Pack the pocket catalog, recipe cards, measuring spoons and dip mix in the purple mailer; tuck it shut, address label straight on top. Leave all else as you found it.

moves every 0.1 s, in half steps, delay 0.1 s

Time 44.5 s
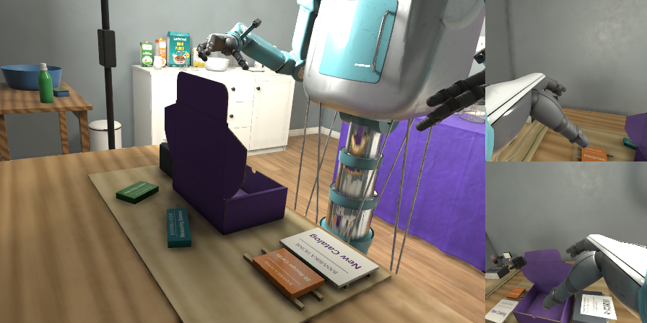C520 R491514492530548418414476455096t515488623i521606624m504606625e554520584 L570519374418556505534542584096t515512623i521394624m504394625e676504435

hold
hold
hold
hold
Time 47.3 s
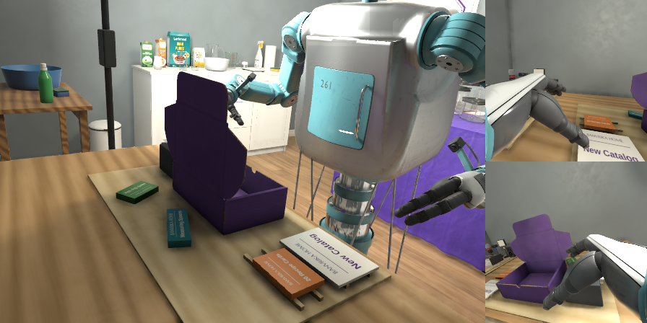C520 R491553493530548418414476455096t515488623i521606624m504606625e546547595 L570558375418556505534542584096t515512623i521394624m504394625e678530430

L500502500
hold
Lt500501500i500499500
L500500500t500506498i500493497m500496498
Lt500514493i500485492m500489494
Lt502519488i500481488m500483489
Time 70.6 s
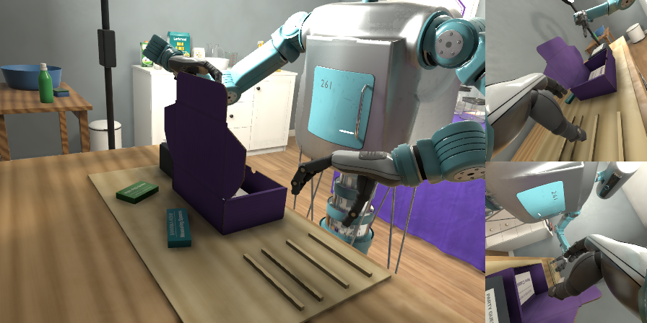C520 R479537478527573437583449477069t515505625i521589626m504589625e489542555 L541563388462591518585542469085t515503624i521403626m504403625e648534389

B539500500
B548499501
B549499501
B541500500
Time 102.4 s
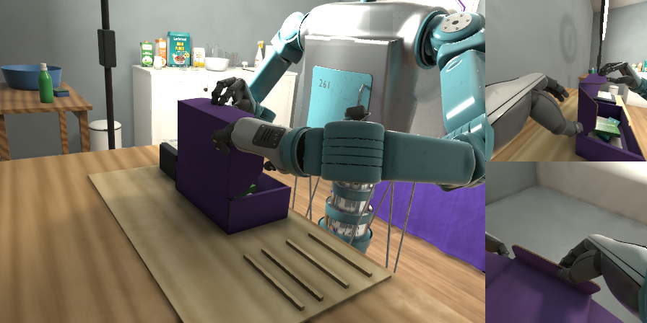C520 R492533439451521415481403487000t515541624i522552626m505553625e505557554 L507544391489561578592536484061t515491624i521415625m504415625e596533381

R495482498514498480500
R497494499
hold
hold
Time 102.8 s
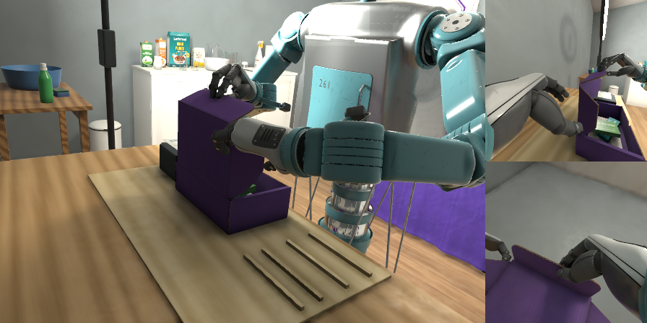C520 R491529439456537418467409477000t515541624i522552626m505553625e502555552 L507544391489561578592536484061t515491624i521415625m504415625e596532381

R495494498505502492500t502523490i498483492m500493497
R492486495513500483500t501508497i499494498m500498499
R492482495516500479500t500499500i502500500m500501500
R495480498514500480500t501499500i504501500
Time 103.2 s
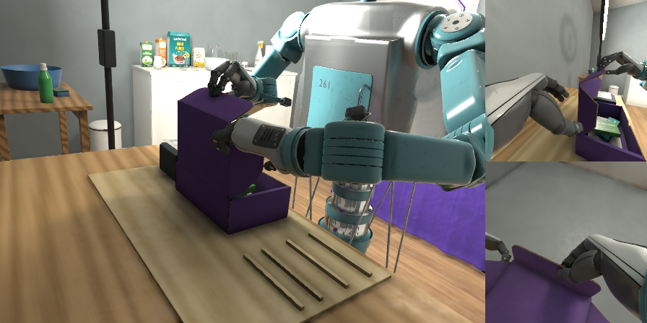C520 R490528438458543420461412474000t514540624i518553626m505553625e501554550 L508544391489561578592536484061t515491624i521415625m504415625e596532381

R507472506512500485500t500499500i501502500m500502500
R517464513508500488500t500498500i500502500m500502500
R519462510510496486500t500495500i500507500m500506500e473478474
R511464502513490483500t500490499i500511499m500511500
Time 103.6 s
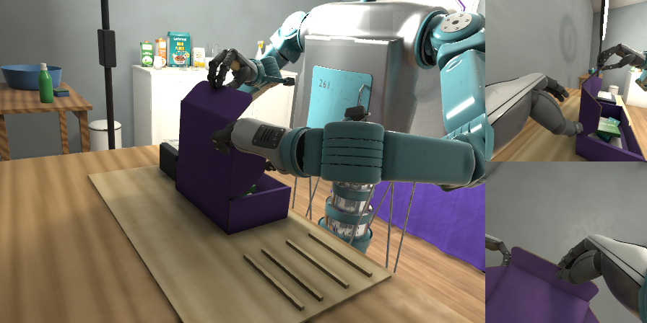C520 R491523439464554424451420466003t515537625i522555626m505555625e496551545 L507544391489561578592536484061t515491624i521415625m504415625e596532381

R498470494516482479500t500486500i499516500m499513500
R489476493517478477500t500483500i499517500m499514500
R482478498519476476500t500482500i499517500m499516500
R479482501520474478500t500485500i500513499m500515500
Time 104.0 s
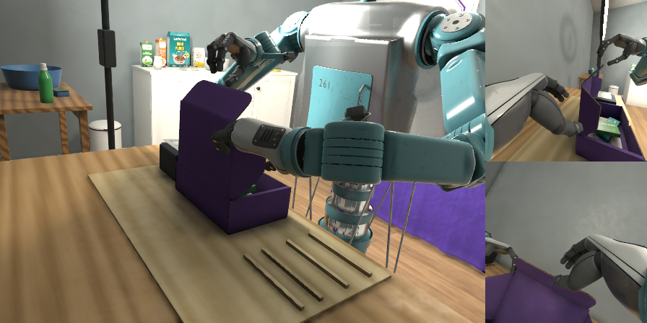C520 R492517439481566428445432452032t515523624i521572626m505570625e487542541 L507544391489561578592536484061t515491624i521415625m504415625e596532381

R476484509520472478500t500491500m500510500
R472488517518472479500
R467492525516470479500i500501500
R461498532514468480500
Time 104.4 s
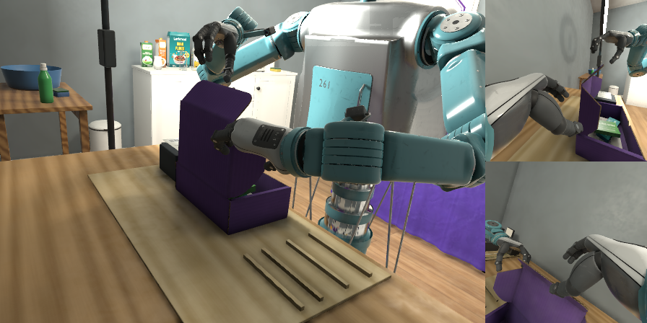C520 R488514441506577437447449433060t515509625i521584625m504584625e479530546 L507544391489561578592536484061t515491624i521415625m504415625e596532381

R454504538512466481500
R450512544510466481500
R446520550506466483500
R445530552504466482500
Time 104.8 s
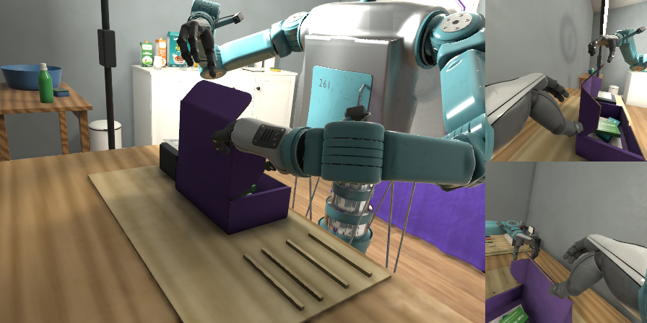C520 R480515449530580448459462417061t515509625i521585625m504584625e476521558 L507544391489561578592536484061t515491624i521415625m504415625e596532381

R443540553499464481500
R441552549496464482500
R444570540493466481500
R448584526491466482500
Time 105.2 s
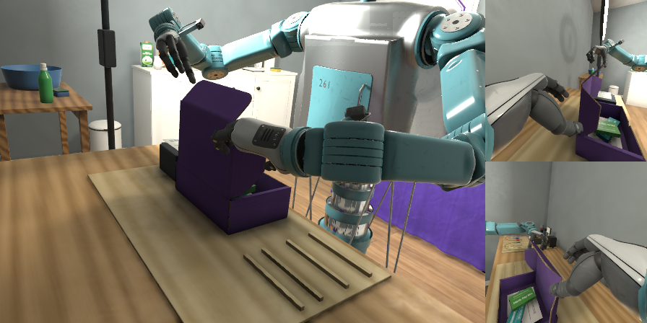C520 R468523461552575459476466409061t515509625i521585625m504584625e478523561 L507544391489561578592536484061t515491624i521415625m504415625e596532381

R457598505489470483500
R470598488490474485500
R486566486494484489500
hold
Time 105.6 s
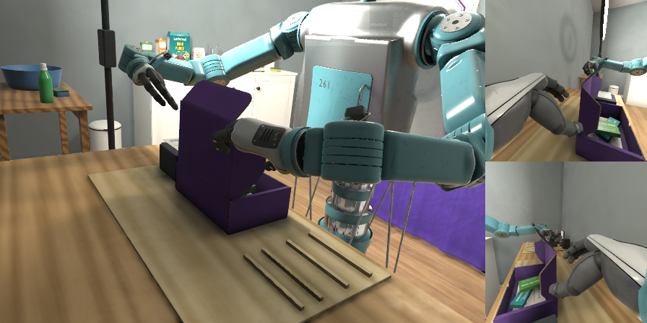C520 R459541463570563466491461408061t515509625i521585625m504584625e479530547 L507544391489561578592536484061t515491624i521415625m504415625e596532381

hold
R500500500
hold
R503502497 L498500505
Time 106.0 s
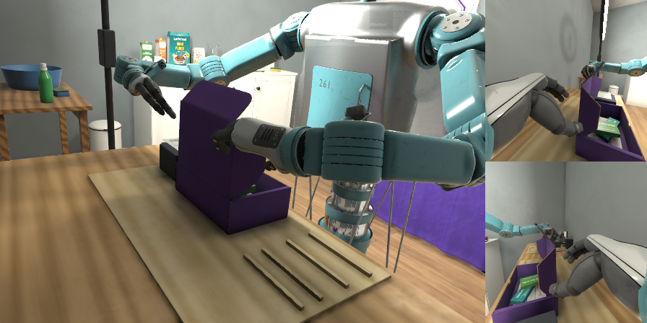C520 R459544462572562468493460408061t515509625i521585625m504584625e479530544 L507544391489561578592536484061t515491624i521415625m504415625e596532381

R518500480498498505500 L490500525496506508500
R533500462495498508500 L485500546490510514500
R540500459492500512500 L485500552489506517500
R539500468492506512500 L492500548491498516500
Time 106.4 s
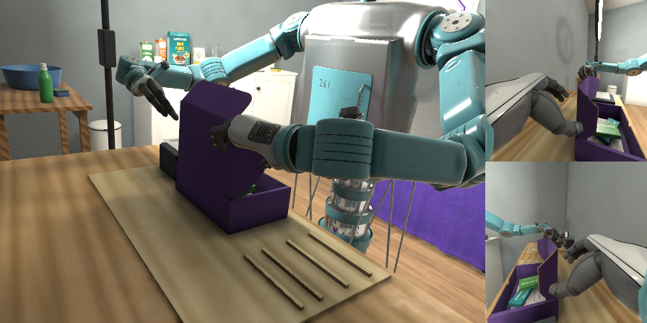C520 R462544458570564467495459409061t515509625i521585625m504584625e479531543 L506545396489563577589540480061t515491624i521415625m504415625e595534382

R538502486490518512500 L503502542491488516500
R536504499487528511500 L511504536491478516500e566524505
R536504506487530511500 L517504534493472515500e577522506
R536504506486530509500e536524574 L517504534495472515500e574522511
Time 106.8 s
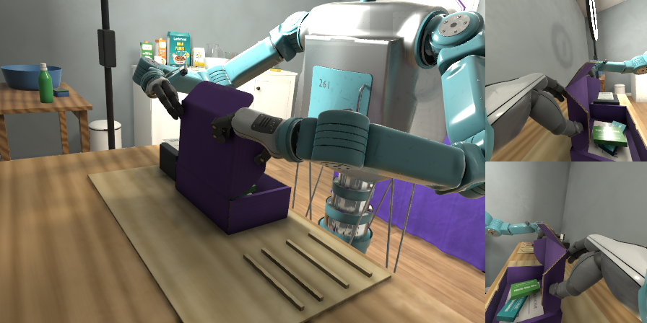C520 R470545454559567455489451413061t515508625i521585625m504584625e485538551 L505545405476567570586549483061t515491624i521415625m504415625e603539384

R537506503486530509500 L516506532494474517500e566522516
R539506501487526511500 L514508533492478520500e556520520
R536508504483518517500t501501500 L516510532489486523500
R533514509480508522500 L519514527487492524500
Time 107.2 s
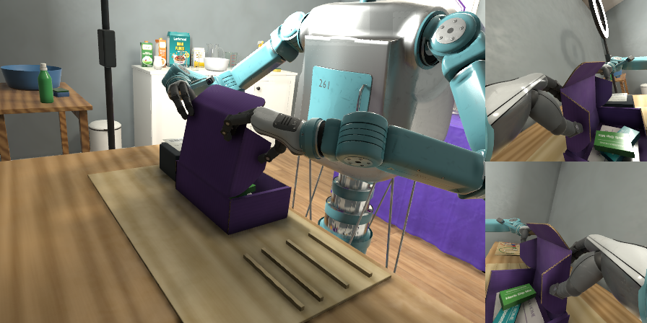C520 R477546454542566438476442422061t514508624i521585625m504584625e492542565 L508546411455566560581559497061t514491624i521415625m504415625e618543387

R530518512479502525500 L522516524484496525500
R529518515480500527500 L524518523483500528500
R528522517481500528500t502500500 L525522521481502528500t502500500
R527524516479498529500 L524524519481502528500
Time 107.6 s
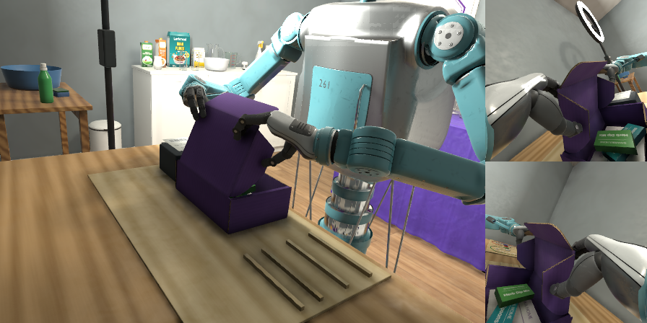C520 R482549456528562427484428432060t514509624i521585625m504584625e502549570 L511549416440562551569572492061t514491624i521415625m504415625e626549394

R525526514479498529500 L521526518481500528500i501501500
R523528515479500529500t503500500 L521528518481500528500
R523530515479500529500 L521530516479500529500
R521530511482500526500 L518528515480502527500
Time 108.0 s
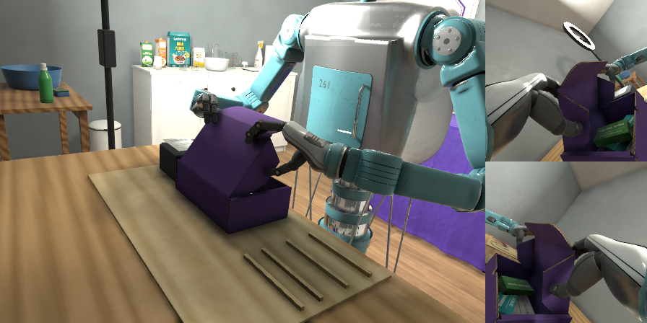C520 R487554460515555418501417444061t515509624i521585625m504584625e515557571 L516554419428555542552583481061t515491624i521415625m504415625e630557407

R513520506489500517500 L510518509489502517500
R504508500496498506500
L501502502t502499501i500501501
L501502502500500500500
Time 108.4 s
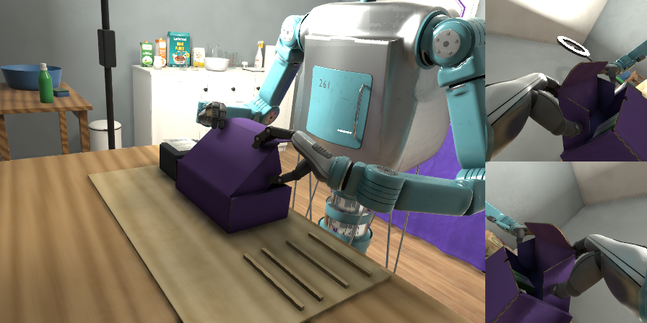C520 R489557461509549413512413452061t515509624i521585625m504584625e523561569 L518557421421549537541587473062t515492624i522415625m504415625e631561416

hold
Li500501500
R501498502t502499500i500501500m500502500 L498500501t503501500i500499500m500498501
R496490512i500502500
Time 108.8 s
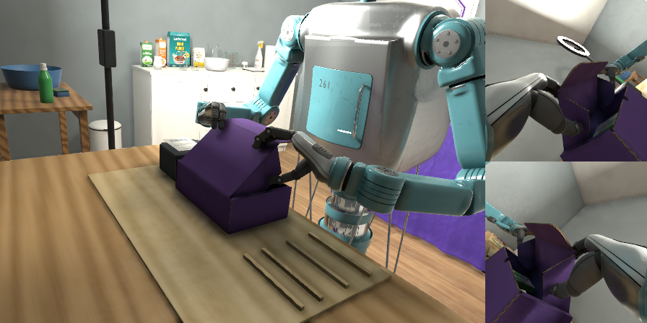C520 R489557461509549413512413452061t515508624i521585625m504585625e523561568 L518557421421549537541587473061t515491625i521415626m504415625e631561416

R491480522503500497500 Li500499499m500499500
R489476523514500491500t501500501 Lt501501499i500498499
R491478516526502484500t499500500e445454548 Lt499496500i500501500m500502500
R493478509531502480500e433442550 Lt499494500i500503500m500503500
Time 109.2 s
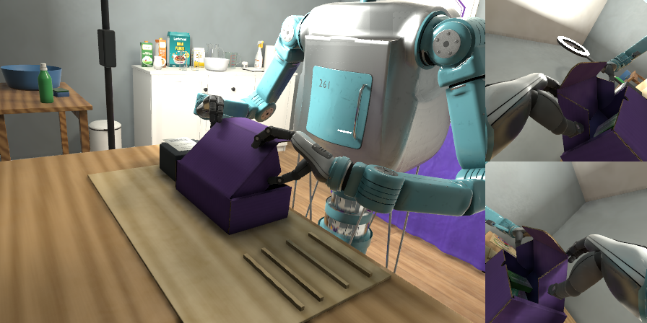C520 R488554465511555417508416446064t517507625i521587625m504586625e520558573 L518557421421549537541587473064t516493624i521413625m504414625e631561416

R495476508530504478500e431436543 Lt500494500i500505500m500504500
R496476506528504479500t499500500e433434533 Lt500496500i500504500
R497476503528504477500 Lt500498500i501503500
R498476501528506477500 Lt500499500i501502500
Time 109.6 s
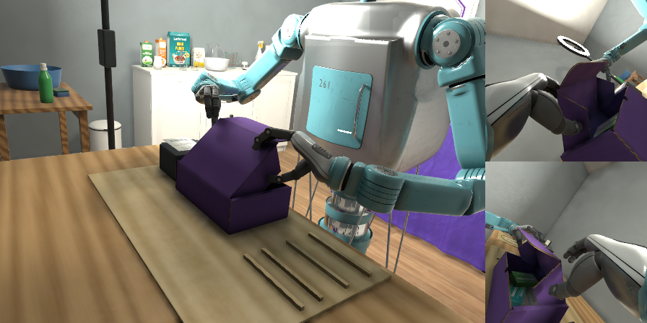C520 R487550467519570431495430428064t515507624i521587625m504586625e506544582 L518557421421549537541587473059t515490625i521414625m504418625e631561416

R500476500527508475500 Lt500500499m500499500
R503476497527508475500 Li500501500
R504476492527508475500
R507476489525512476500 Lt500500501
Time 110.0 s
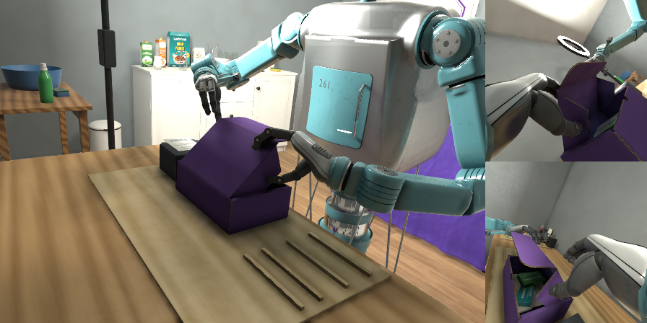C520 R488545467529578445480449417064t515507624i521587625m504586625e495533583 L518557421421549537541587473061t515491624i521413625m504417625e631561416

R510476486525514476500
R515476482523514476500
R515480477523516476500 Lt501500500
R522484473523518476500
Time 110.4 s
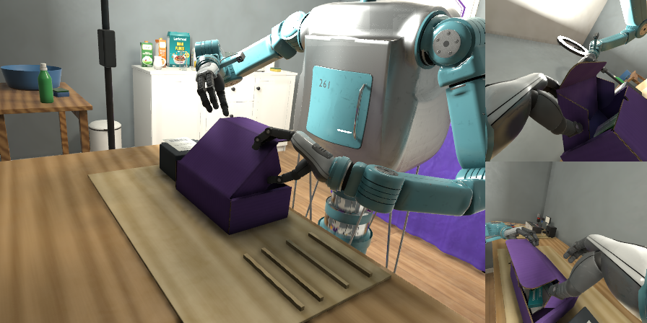C520 R490540464538582456465469412064t515507624i521587625m504586625e489531577 L518557421421549537541587473061t514491625i521413625m504417625e631561416

R527486469524520478500
R533490462523522483500
R540496458524524485500
R548506450525526487500
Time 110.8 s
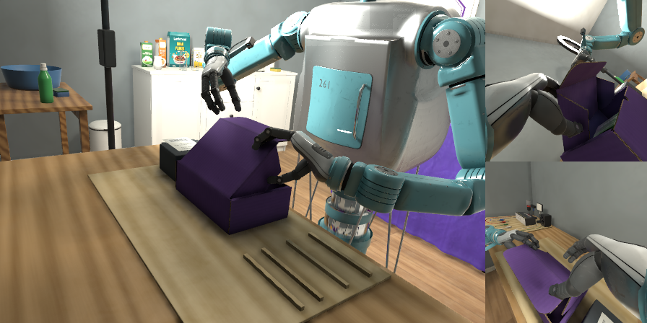C520 R497538457544583465448491415064t515507624i521587625m504586625e484532563 L518557421421549537541587473061t515491624i521413625m504417625e631561416

R555514446524526489500
R561522446523524494500
R560530448520522497500 L501500497
R541536468510514503500 L500492483
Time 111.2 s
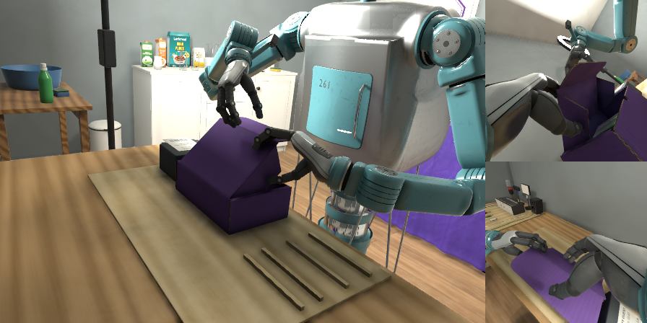C520 R509542447544585472434509426064t515507624i521587625m504586625e482536541 L518557421421549537541587473061t515491624i521413625m504417625e631561416

R518534491498504507500 L496484467497502497500
R505522502493500509500 L476488451490508489500t500501500m500497500
R501514504493498509500 L451498443480514480500i500499500e440462407
R500510500495498508500 L434502448478516474500m500497500e420454406
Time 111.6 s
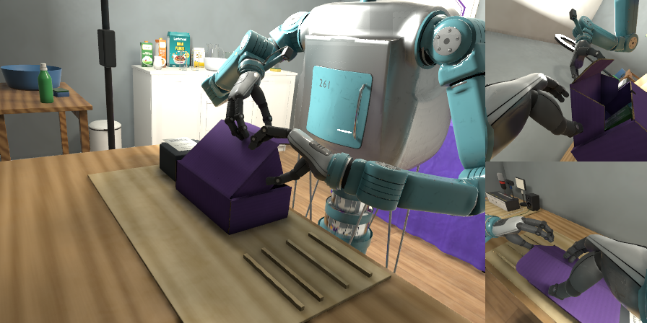C520 R512547444538587469430505429065t515506624i521587625m505587625e485539536 L515556413426555538545583466062t515492624i521414625m504415625e628558409

R500508500495500508500 L427502463477516472500t500501500e410452423
R501506502493500509500 L424504479477514472500
R501506502493500509500t500502500 L424508490477514472500
R500508500493500509500t499502500 L427512504478514470500
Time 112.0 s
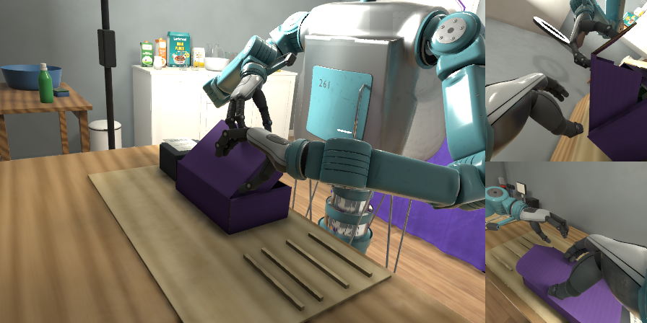C520 R512548444532588465430497428065t516506624i521587625m504587625e486541538 L500558406443575535555566448064t515493624i521413625m504413625e609549393

R498508501495500508500 L433518514478514470500
R498508501495500508500 L443528523478514470500
R497508499493500509500 L452536533480512469500
R497508499493500509500 L466546540480512469500
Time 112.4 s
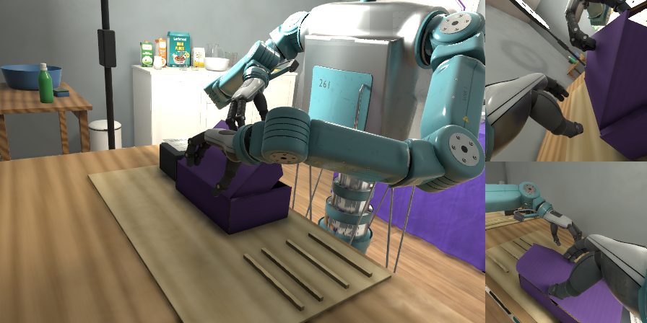C520 R512550444527588461431489429065t516507624i521587625m504587625e487542540 L487563409465590527561543433064t515493624i521413625m504413625e588540389

R499508498493500511500 L481552546481512471500
R494516496492500514500 L496550542485508478500
R491524493490500514500t498502500 L508542533490504485500
R488528492490500514500 L510524520
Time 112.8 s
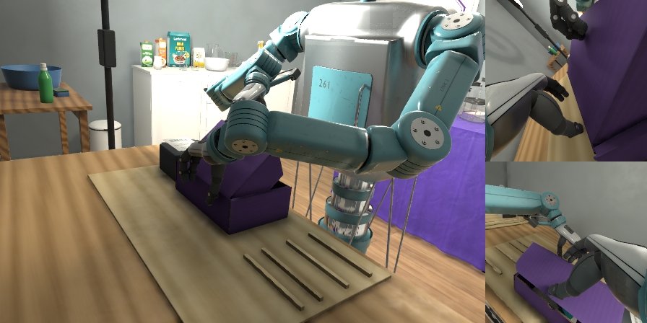C520 R511552443519588456432480430065t516507624i521587625m504587625e489544542 L485574417485597517562523425064t515493624i521413625m504413625e575536393

R486526490493500511500e504504518 L505508507
R483528489496500506500e503502514
R483528489495500504500e504504511
R489520493e503506508
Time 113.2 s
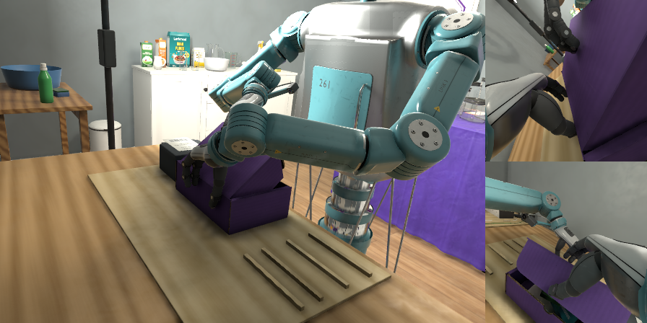C520 R508558441514587452434473430065t516506624i521587625m504587625e490545546 L486576419487598516562521424064t515493624i521413625m504413625e575537394

Re501502504
Rt497503500
hold
R497504499501500502500t497504500 Lt501501500
R497514499498500505500
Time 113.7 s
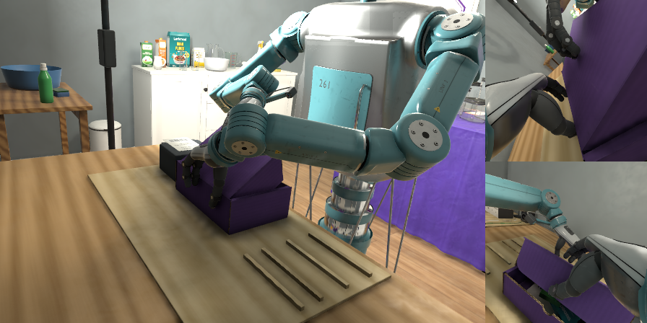C520 R507559440513586452434471431065t515506624i521587625m504587625e491546546 L486576419487598516562521424064t515493624i521413625m504413625e575537394

R500524500496500506500
R503528503498500505500
R505526507501500502500
R509524507505500492500
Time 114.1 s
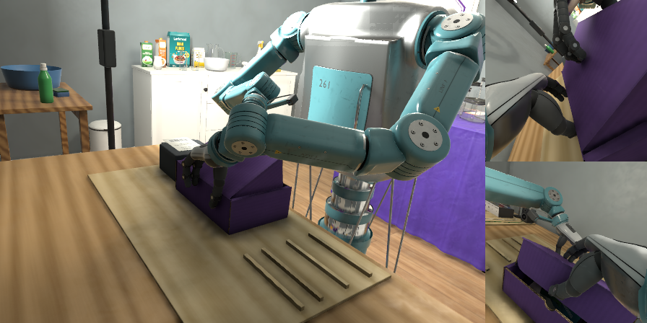C520 R508563441510586450435468431066t515506624i521587625m505588625e493548548 L486576419487598516562521424065t515493624i521413625m504413625e575537394

R512522510513500483500
R517518513516500479500t500504500i500499500m499499500
R520514514516500479500t502506500i500496500m499496500
R517514513517500477500t502507500i500495500m499495500
